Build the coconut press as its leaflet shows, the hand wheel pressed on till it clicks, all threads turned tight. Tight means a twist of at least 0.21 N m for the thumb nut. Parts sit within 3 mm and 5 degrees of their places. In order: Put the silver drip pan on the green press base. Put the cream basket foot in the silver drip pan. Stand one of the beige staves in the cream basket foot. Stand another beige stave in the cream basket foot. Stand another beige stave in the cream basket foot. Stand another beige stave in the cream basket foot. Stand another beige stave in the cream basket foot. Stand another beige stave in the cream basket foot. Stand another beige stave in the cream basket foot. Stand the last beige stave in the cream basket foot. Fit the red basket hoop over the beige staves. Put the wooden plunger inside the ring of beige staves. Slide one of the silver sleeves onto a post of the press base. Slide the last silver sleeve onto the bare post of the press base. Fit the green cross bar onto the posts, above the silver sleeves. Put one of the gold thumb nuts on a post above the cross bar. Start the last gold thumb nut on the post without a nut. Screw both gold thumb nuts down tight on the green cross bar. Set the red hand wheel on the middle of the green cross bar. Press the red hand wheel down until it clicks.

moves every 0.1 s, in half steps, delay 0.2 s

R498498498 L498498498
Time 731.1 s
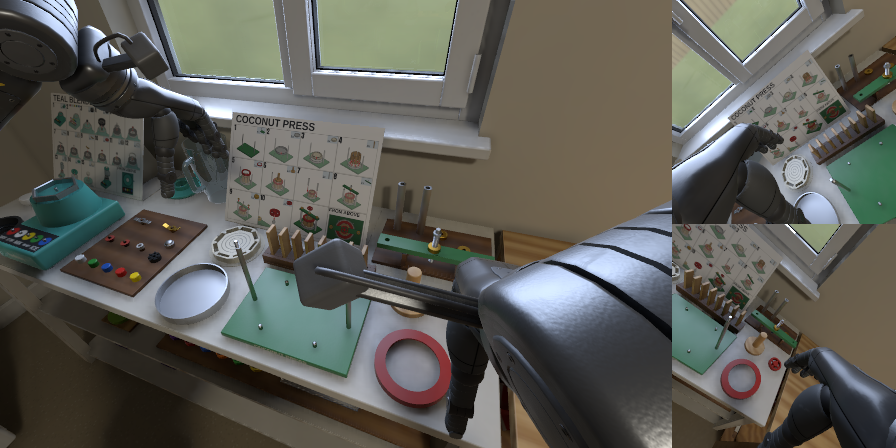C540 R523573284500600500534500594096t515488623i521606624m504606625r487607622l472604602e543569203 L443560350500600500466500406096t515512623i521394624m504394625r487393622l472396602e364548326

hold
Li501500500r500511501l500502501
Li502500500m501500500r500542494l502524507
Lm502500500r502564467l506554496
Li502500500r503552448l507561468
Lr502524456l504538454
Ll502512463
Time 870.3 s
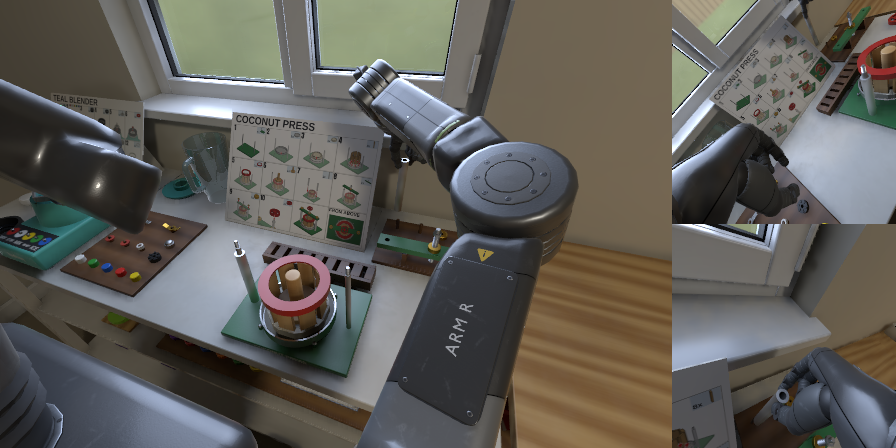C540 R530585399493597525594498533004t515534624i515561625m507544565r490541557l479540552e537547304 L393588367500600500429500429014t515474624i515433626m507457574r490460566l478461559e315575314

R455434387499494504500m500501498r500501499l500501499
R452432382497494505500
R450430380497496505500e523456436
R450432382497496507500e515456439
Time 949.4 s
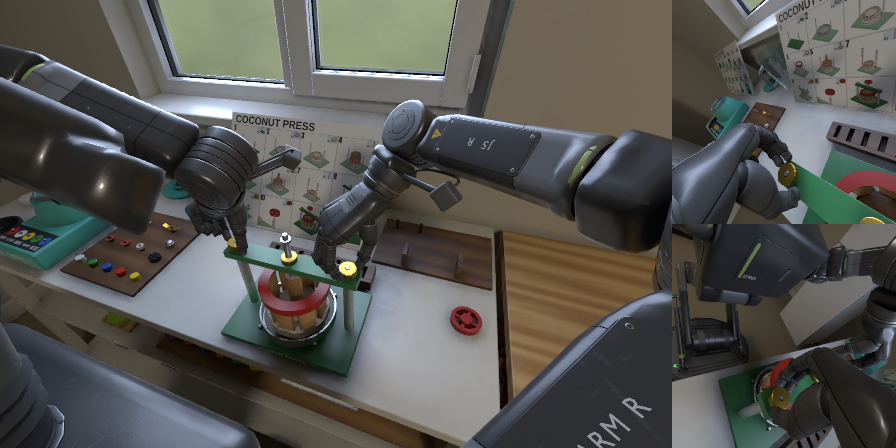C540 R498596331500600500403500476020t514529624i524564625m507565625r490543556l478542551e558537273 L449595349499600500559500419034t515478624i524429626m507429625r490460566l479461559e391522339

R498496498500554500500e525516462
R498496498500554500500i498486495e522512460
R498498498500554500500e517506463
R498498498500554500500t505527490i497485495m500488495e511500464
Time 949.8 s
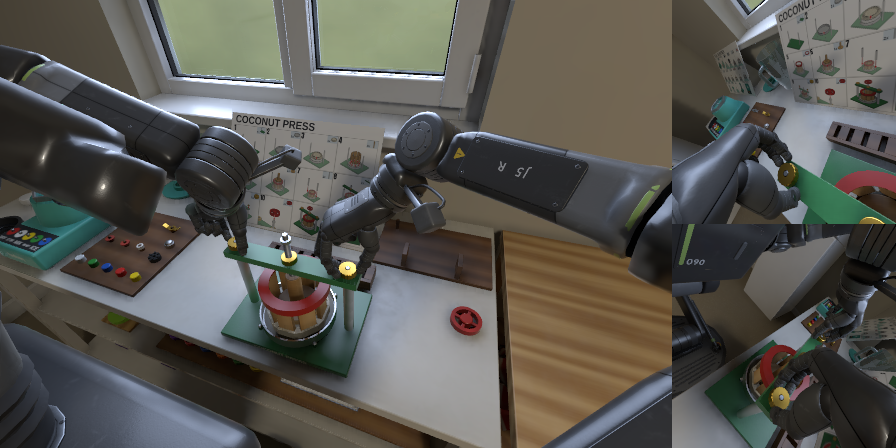C540 R498596331500600500401500516021t514529624i524564626m506565625r490543556l478542551e563541265 L449596349499600500559500419034t515478624i524429626m507429625r490460566l479461559e391522339

R498496498500552500500t505529489i497484495e505494467
R498496498500532500500
R498496498500512500500t505531488i497483494m499487494
Rt505526491i497486495m499489496
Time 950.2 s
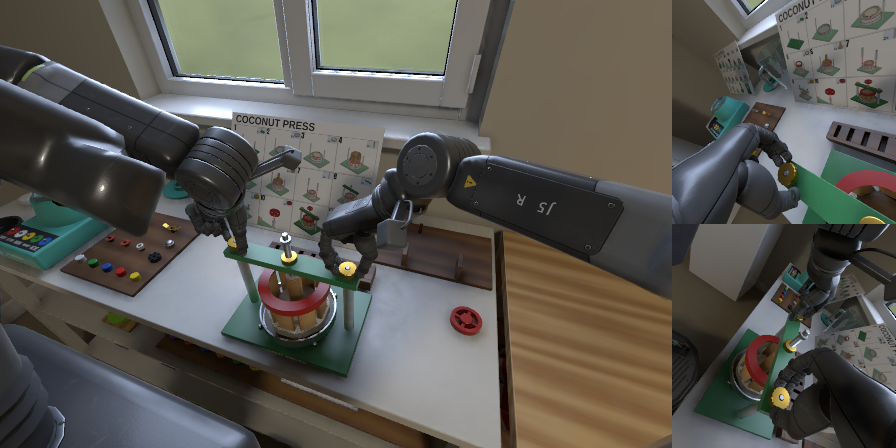C540 R498596331500600500414500551021t514529624i524564626m506565625r490543556l478542551e564540258 L449596349499600500559500419034t515478624i524429626m507429625r490460566l479461559e391523339

Rt506529489i497484494m499487495
Rt506532487i496482493m500486494
Rt507536484i496481492m500484492
R498496500m500484493
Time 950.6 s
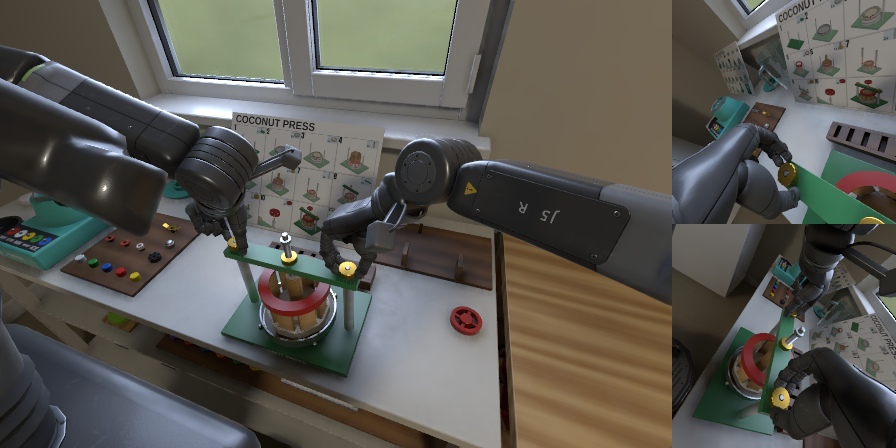C540 R498596331499600500415500553020t514529624i525564626m506564625r490543556l478542551e564540258 L449595349499600500559500419034t515478624i524429626m507429625r490460566l479461559e391522339

hold
Rm499485493
R496496501
hold
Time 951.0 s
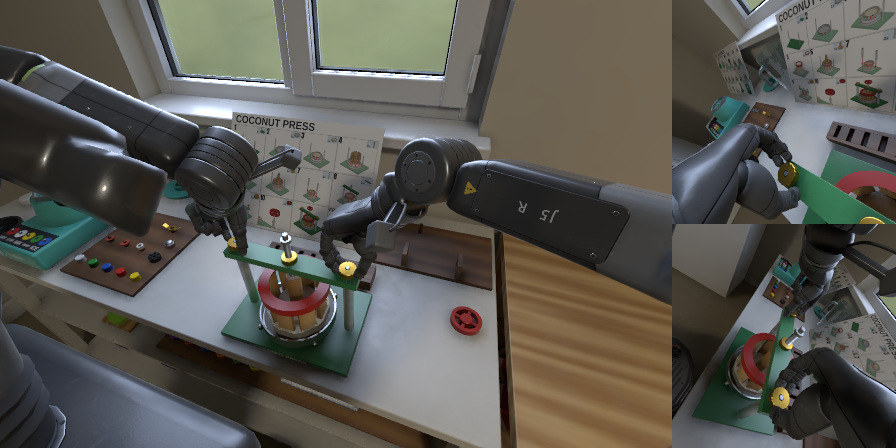C540 R498596331500600500415500552020t515529624i523564625m506564625r490543556l478542551e564540258 L449595349499600500559500419034t515478624i524429626m507429625r490460566l479461559e391522339

hold
R498496500502498500500t502519494i499490497m501492497 Lt500495500i500505500m500505500
R498496500502494500500t499500500i501500500m501500500 L496498499500504500500
R498496500500488500500t500499500i500501500m500501500 L496498499500506500500t500495500i500506500m500505500
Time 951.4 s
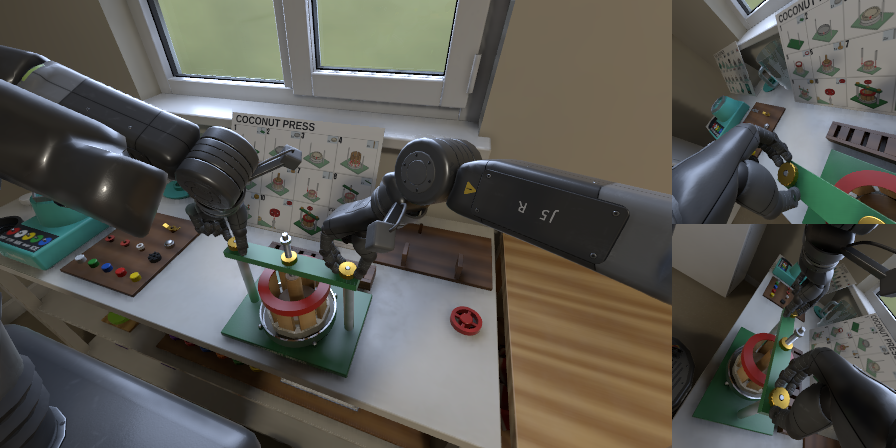C540 R498596331500600500415500552020t515529624i523564625m505564625r490543556l478542551e564540258 L449595349499600500559500419033t515478624i524429626m507429625r490460566l479461559e391523339

R496496501500476500500t500499500i499501500m499502500 L498498498500508498500t500496500i500506500m499500500
R498498498500444500500t500499500i499502500m499502500 L498498498502514498500t500499500i500502500m500501500
R498498498500412498500t499499500i500503500m500503500 L498500498500522500500t501492498i499504498m500505498r500500499l500500499
R498498498500394500500t499495499i500506499m501506500r500498504l500499503 L498500498500542500500t501485496i499508497m500508497r500500497l500500497
